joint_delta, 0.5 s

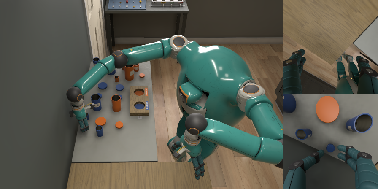R joints 89 44 -75 45 91 -85 -66, 629 -283 49, -1 -1 -100, 8 100 -1, 34, tips 0 -25 144, 12 26 146, -12 26 146. L joints 94 77 -61 111 -74 100 -33, 420 255 228, 0 0 -100, 0 -100 0, 126, tips 0 75 145, 12 -74 147, -12 -74 147. Torso joints 472. Base. Camera 877 561 1119, -42 -56 -71, -81 59 1

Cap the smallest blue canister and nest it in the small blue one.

R495497500500497506501512t500493501i500504500m500504500 B500500500
